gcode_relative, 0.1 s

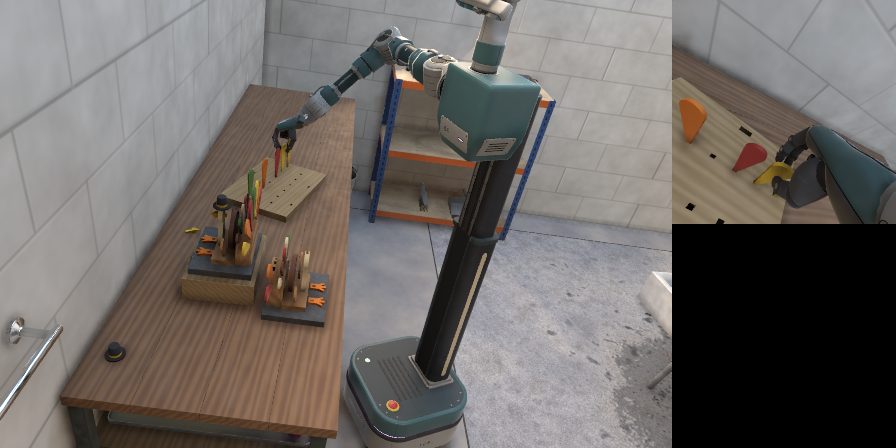R 378 -597 124, 3 -3 -100, 74 -68 4, 18, tips 15 31 123, 24 64 125, 7 64 125, -10 40 66, -21 39 59. Base. Camera 947 1086 960, -37 -75 -54, -92 37 13

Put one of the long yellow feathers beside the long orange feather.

G91 G1 X0.0 Y0.0 Z0.0 A0.0 B0.0 C0.0 S14.3
M100 (thumb) -0.3 3.6 -0.4
M100 (index) 0.0 -4.6 -0.5
M100 (middle) 0.5 -3.0 -0.7
